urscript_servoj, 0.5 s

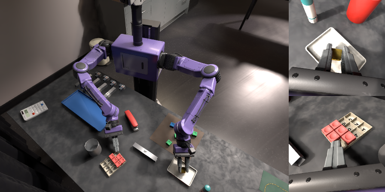R joints 95 9 73 74 40 41 51, 675 108 31, 70 44 -57, 53 -85 0, 0. L joints 129 60 34 90 55 47 52, 658 469 37, 66 25 -71, 35 -94 0, 24. Torso joints 594. Base. Camera 946 368 889, -61 -22 -77, -34 94 0
servoj([1.6560, 0.1520, 1.2793, 1.2965, 0.7058, 0.7133, 0.8976]) # right
rq_move(255) # right
servoj([2.2523, 1.0392, 0.5853, 1.5782, 0.9535, 0.8126, 0.9154]) # left
rq_move(189) # left
set_torso([0.594])
set_base([0.000, 0.000, 0.0000])

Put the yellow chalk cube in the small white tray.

servoj([1.6638, 0.1577, 1.2784, 1.3086, 0.7150, 0.7218, 0.8922]) # right
servoj([2.2661, 1.0422, 0.5839, 1.5853, 0.9571, 0.8236, 0.9054]) # left
rq_move(119) # left
set_base([0.000, 0.000, -0.0001])
